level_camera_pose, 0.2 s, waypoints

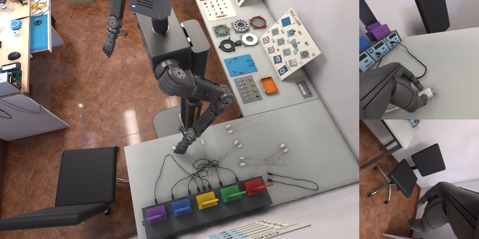R -463 1064 897, -43 90 4, -11 -1 -99, 15, tips 13 20 105, 13 59 105, 6 37 62, -8 34 55, -18 33 50. L -34 1302 329, -30 94 16, 46 0 89, 3, tips 13 -29 102, 14 -51 103, 6 -37 59, -8 -34 53, -18 -33 48. Base. Camera 2103, -1 93 38, 100 1 0
R384766474457590504489499401015t500500500i500500500m500500500r500500500l500500500 L492826332470594516546500589003t500500500i500500500m500500500r500500500l500500500 B500500500

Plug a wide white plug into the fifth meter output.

R384766474457590504489500401015m500500499l500500499 L495820331469594516546500589015t499509502i498492502m500500502r500500502l500500502
